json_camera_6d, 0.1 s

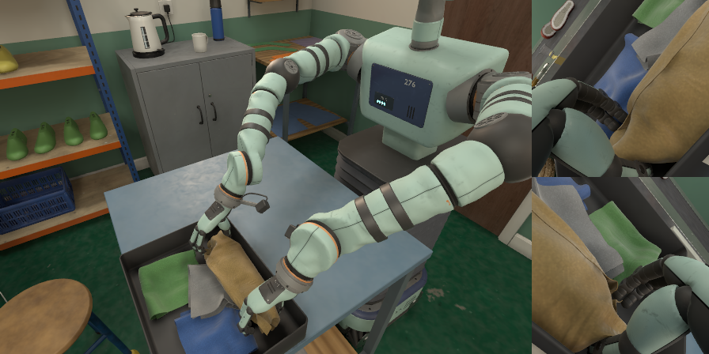R -121 159 696, 1 80 60, -85 32 -42, 45, tips 12 11 105, 18 68 105, 3 68 105. L -5 264 554, 1 80 61, 89 -28 37, 44, tips 12 -11 104, 18 -68 105, 3 -68 105. Base. Camera 576, -1 -80 -60
{"right": {"position": [-0.121, 0.159, 0.696], "rotation": [0.530, 0.509, -0.678, -0.848, 0.325, -0.419], "gripper": 0.045, "thumb": [0.012, 0.011, 0.105], "index": [0.018, 0.068, 0.105], "middle": [0.003, 0.068, 0.105]}, "left": {"position": [-0.005, 0.264, 0.554], "rotation": [-0.463, -0.535, 0.707, 0.886, -0.285, 0.365], "gripper": 0.044, "thumb": [0.012, -0.011, 0.104], "index": [0.018, -0.068, 0.105], "middle": [0.003, -0.068, 0.105]}, "base": [0.000, 0.000, 0.000]}

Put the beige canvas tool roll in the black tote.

{"right": {"position": [-0.121, 0.154, 0.695], "rotation": [0.530, 0.509, -0.678, -0.848, 0.325, -0.418], "gripper": 0.046, "thumb": [0.012, 0.010, 0.105], "index": [0.017, 0.068, 0.105], "middle": [0.003, 0.068, 0.105]}, "left": {"position": [-0.003, 0.261, 0.551], "rotation": [-0.465, -0.533, 0.707, 0.885, -0.285, 0.368], "gripper": 0.045, "thumb": [0.013, -0.010, 0.104], "index": [0.018, -0.068, 0.105], "middle": [0.003, -0.068, 0.105]}, "base": [0.000, 0.000, 0.000]}
